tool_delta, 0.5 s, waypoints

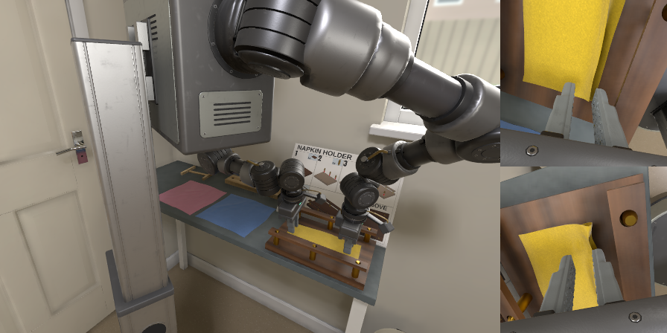R 310 495 627, 11 98 18, -52 21 -83, 20. L 158 495 720, 14 97 19, -51 24 -83, 20. Base. Camera 576, 1 37 93, 100 -3 0

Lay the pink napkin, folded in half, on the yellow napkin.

R500492462492501500500 L499492463512517495500 B500500500
